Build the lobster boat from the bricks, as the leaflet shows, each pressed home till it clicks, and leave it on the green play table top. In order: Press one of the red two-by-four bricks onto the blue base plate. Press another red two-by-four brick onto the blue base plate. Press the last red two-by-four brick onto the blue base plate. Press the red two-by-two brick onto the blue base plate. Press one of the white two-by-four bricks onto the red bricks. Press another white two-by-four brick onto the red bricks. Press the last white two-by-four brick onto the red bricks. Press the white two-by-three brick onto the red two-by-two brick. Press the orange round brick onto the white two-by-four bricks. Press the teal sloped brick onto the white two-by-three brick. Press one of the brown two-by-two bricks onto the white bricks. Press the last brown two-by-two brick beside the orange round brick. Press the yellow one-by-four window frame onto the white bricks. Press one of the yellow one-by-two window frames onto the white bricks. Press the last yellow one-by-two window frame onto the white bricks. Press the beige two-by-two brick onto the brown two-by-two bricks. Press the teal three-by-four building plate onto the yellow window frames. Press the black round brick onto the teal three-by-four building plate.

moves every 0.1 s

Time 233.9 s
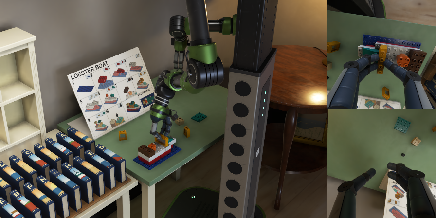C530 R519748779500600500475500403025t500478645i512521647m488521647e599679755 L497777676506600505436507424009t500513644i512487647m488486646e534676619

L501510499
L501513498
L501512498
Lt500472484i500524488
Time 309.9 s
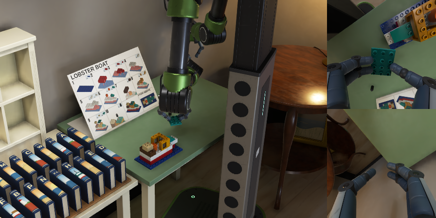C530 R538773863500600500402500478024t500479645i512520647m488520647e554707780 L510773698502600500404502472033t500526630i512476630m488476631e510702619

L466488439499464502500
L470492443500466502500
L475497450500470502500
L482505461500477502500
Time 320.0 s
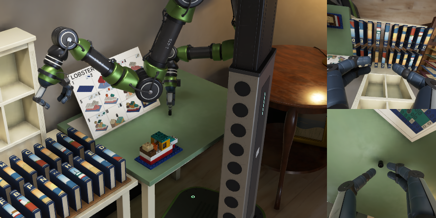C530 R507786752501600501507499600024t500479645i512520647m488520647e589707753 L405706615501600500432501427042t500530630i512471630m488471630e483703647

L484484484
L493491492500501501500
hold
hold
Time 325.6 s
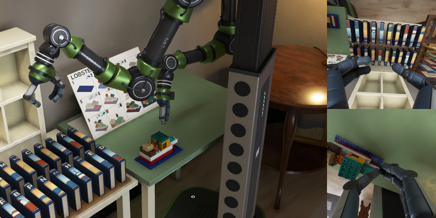C530 R499769692502600503517497598005t500488645i512510647m488510646e569710762 L401703611500600500431500428042t500530630i512471630m488471630e478701645

R495488435501506501500
R497498450
R498506466501503500500 L502498501
R500509481
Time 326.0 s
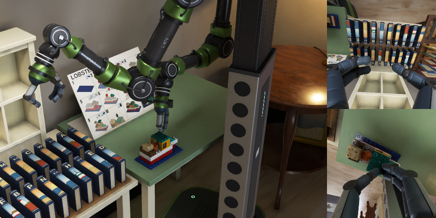C530 R498767674501600504523496597005t500488645i512510647m488510646e559710753 L401703611500600500431500428042t500530630i512471630m488471630e478701645

R500507491500501500500
hold
hold
hold
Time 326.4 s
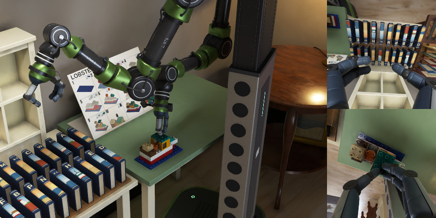C530 R497769672501600504523495597005t500488645i512510647m488510646e558710751 L401703611500600500431500428042t500530630i512471630m488471630e478701645

hold
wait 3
R502500500500500501500t500512495i500491496m500490496
R503502498t500515493i500488495m500487495
hold
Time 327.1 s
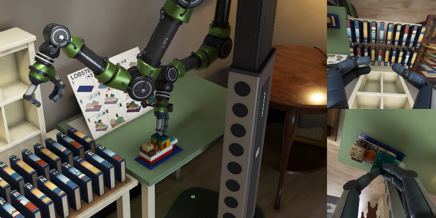C530 R498769672501600504523495597004t500489645i512509646m488510646e558710751 L401703611500600500431500428042t500530630i512471630m488471630e478701645

R502502499500500501500t500515493m500487494
hold
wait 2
R502500500t500512494i500489495m500489495
Rt500510496i500491496m500491496
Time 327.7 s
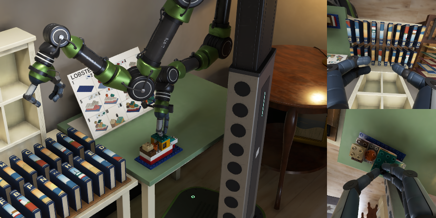C530 R498770671500600504523496597004t500489644i512509646m488510646e558710751 L401703611500600500431500428042t500530630i512471630m488471630e478701645

hold
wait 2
R501500500
R501501500501500499500
R501502500
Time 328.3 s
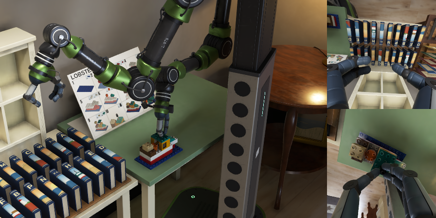C530 R498770671500600505523495597004t500489645i512509646m488510646e558710751 L401703611500600500431500428042t500530630i512471630m488471630e478701645

R501503500
R501505501
R502507501m500490496
R502511502t500512494i500490496m500489495
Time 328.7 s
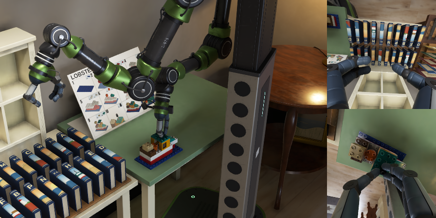C530 R498771671501600505523495597004t500489645i512509646m488510646e558710751 L401703611500600500431500428042t500530630i512471630m488471630e478701645

R503515503t500514494i500489496m500487495
Rt500515493
Ri500488495
R503513504
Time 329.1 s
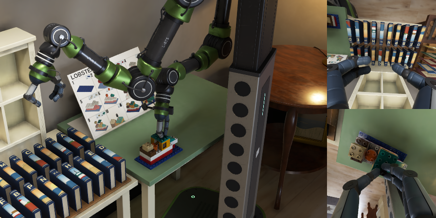C530 R498772671500600505523495597003t500490644i512508646m488510646e558710751 L401703611500600500431500428042t500530630i512471630m488471630e478700645

hold
R503512504
hold
R503511504
R502506503
R501500502
R501495502
R501491502
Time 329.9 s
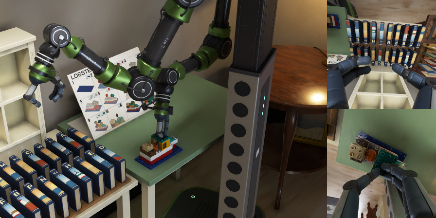C530 R498771671501600505523494597003t500490644i512508646m488510646e557710751 L401703611500600500431500428042t500530630i512471630m488471630e478701645

hold
hold
hold
R501499500
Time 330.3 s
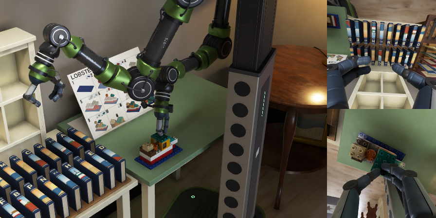C530 R498769671501600505523495597003t500490644i512508646m488510646e558710751 L401703611500600500431500428042t500530630i512471630m488471630e478701645

hold
hold
R501502500498500497500
R501504500496500495500
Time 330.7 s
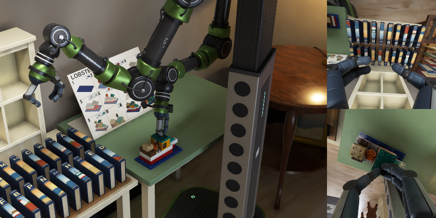C530 R498769671502600505523495597003t500490644i512508646m488510646e557710751 L401703611500600500431500428042t500530630i512471630m488471630e478701645

R501505500496500495500
hold
R500502500
hold
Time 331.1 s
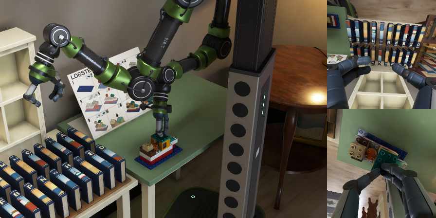C530 R498771671506600502523497597003t500490644i512508646m488510646e557710751 L401703611500600500431500428042t500530630i512471630m488471630e478701645

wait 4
Rm500486494
hold
hold
R502500501
R502501501499500499500
R502502502
R502504501
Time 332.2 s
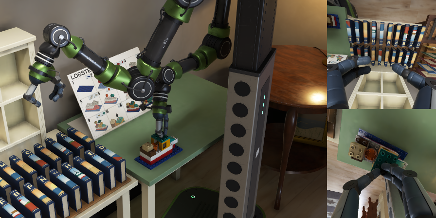C530 R498771671507600501523497597003t500490644i512508646m488510646e557710751 L401703611500600500431500428042t500530630i512471630m488471630e478701645

R502506501
R502509502
R503513503
R504516503
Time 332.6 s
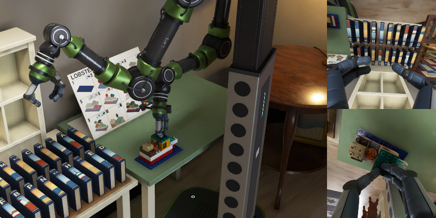C530 R498771671507600500523498597002t500490644i512508646m488510646e557710751 L401703611500600500431500428042t500530630i512471630m488471630e478701645

R504517503
hold
hold
hold
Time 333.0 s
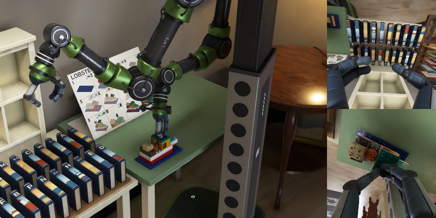C530 R498772671506600500523498597002t500490643i512507645m488511646e557710751 L401703611500600500431500428042t500530630i512471630m488471630e478701645

R503505503
R502499502t500510496i500492497m500489496
R502497502t500504499i500497499m500496499
Rt500499500i500501500m500501500
Rt500498500i500503500m500502500
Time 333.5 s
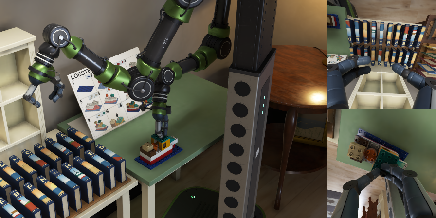C530 R498772671507600501523497597004t500489644i512508645m488512646e557710751 L401703611500600500431500428042t500530630i512471630m488471630e477701645

Rt500497500i500504500m500503500
Rt500497500i500505500m500503500
Rt500491501i500511501m500507500
Ri500510501
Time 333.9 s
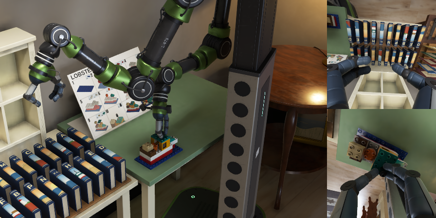C530 R498772671507600501523497597014t500484644i512514646m488517647e557710751 L401703611500600500431500428042t500530630i512471630m488471630e478701645

hold
Rt500498501
hold
hold
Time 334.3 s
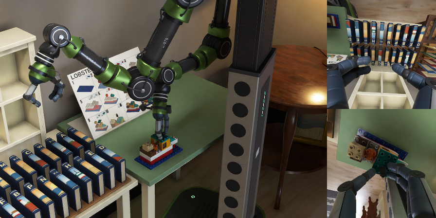C530 R498772671507600501523497597026t500478645i512521646m488521647e557710751 L401703611500600500431500428042t500530630i512471630m488471630e478701645

R501494500t500498500i500502500m500502500
R501487500
R501482500t500498500
R502481502500500501500
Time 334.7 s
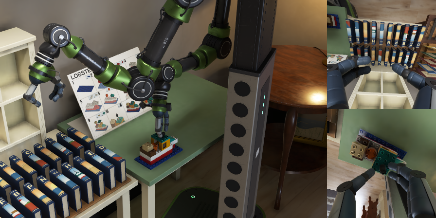C530 R498768671507600501523498597029t500476645i512523646m488523647e557710751 L401703611500600500431500428042t500530630i512471630m488471630e478701645

R505485513500500504500
R508492524499500508500
R508499525
R505504517
